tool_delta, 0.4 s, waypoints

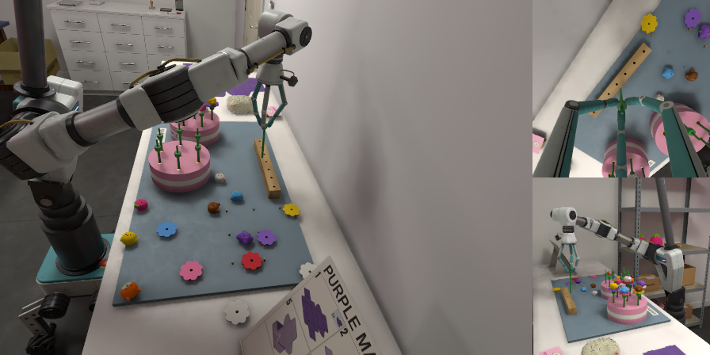R 44 454 854, 0 100 0, -94 0 -34, 14, tips 0 -12 198, 12 7 199, -11 7 199. Base. Camera 652, 7 62 78, 99 -11 0

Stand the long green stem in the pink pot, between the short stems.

R479668468500500500486t500514495i481488491m519488492 B500500500
